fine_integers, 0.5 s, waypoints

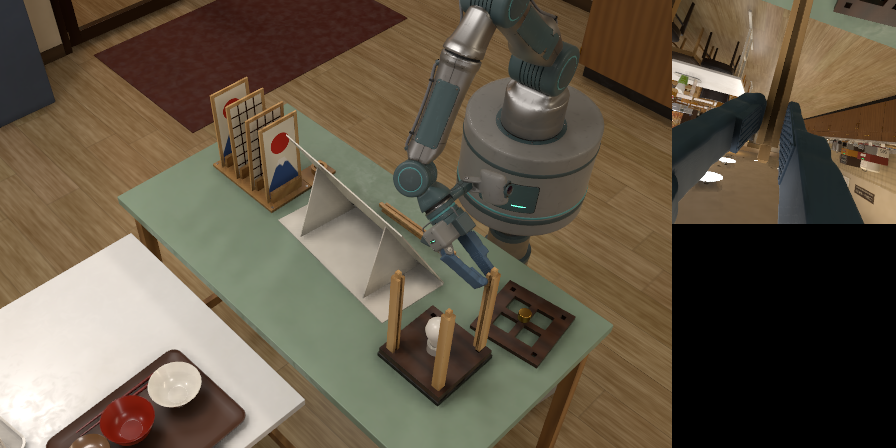R 581 67 263, 28 79 -55, -94 34 2, 18. Base. Camera 1639 244 1467, -63 -31 -71, -43 90 -1
58136,6720,26322,-12714,18428,7128,1846,0,0,0

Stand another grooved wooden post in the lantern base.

58087,6694,24999,-12694,18459,7104,961,10,6,1
